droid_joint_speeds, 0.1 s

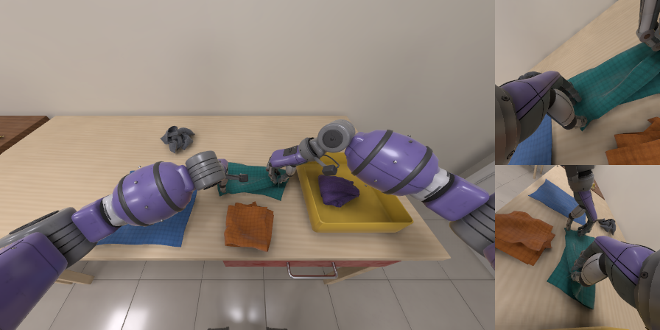R joints 79 46 -60 100 82 -61 -29, 498 -101 858, 0 1 -100, 31 95 1, 0, tips 16 42 123, 21 55 125, 4 56 125, -12 51 121. L joints 71 34 -64 113 19 -87 68, 506 82 825, 0 0 -100, -100 -7 0, 33, tips 15 -23 124, 21 -71 125, 4 -71 125, -13 -71 121. Torso joints 413. Base. Head 0 48. Camera 172 0 1292, 67 0 -74, 0 -100 0

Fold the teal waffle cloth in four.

[0.00, 0.00, 0.00, 0.00, 0.00, 0.00, 0.00, 1.00, 0.000, 0.000, 0.000, 0.000, 0.000, 0.000, 0.000, 0.000, 0.000, 0.000, 0.000, 0.000, -0.03, -0.01, 0.00, -0.02, -0.03, 0.03, 0.03, 0.65, 0.000, 0.000, 0.000, 0.000, 0.000, 0.000, 0.000, 0.000, 0.000, 0.000, 0.000, 0.000, 0.000, 0.000, 0.000, 0.00, 0.00, 0.00]
